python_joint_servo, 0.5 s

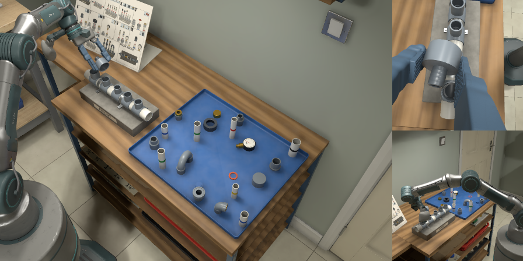R joints -31 52 58 -30 93 -38, 628 218 177, -5 -61 -79, -96 24 -12, 46. Torso joints 96. Base. Camera -78 -778 1209, 51 37 -78, 59 -81 1
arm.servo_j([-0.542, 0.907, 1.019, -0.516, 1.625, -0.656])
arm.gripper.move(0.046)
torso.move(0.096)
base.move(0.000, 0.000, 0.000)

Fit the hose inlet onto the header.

arm.servo_j([-0.769, 1.102, 0.780, -0.796, 1.741, -0.431])
arm.gripper.move(0.036)
